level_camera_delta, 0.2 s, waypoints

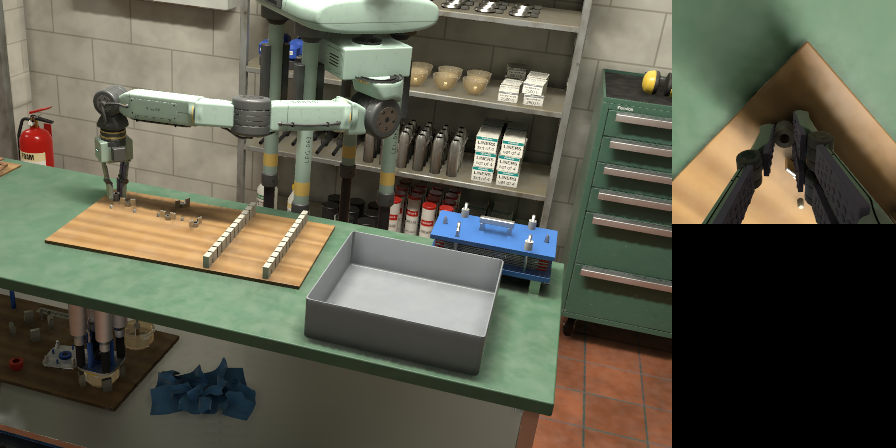R -516 835 1930, 0 100 0, 85 0 52, 16. Base. Camera 870, 3 42 91, 100 -7 0

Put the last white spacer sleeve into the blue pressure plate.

R500497500500500500496
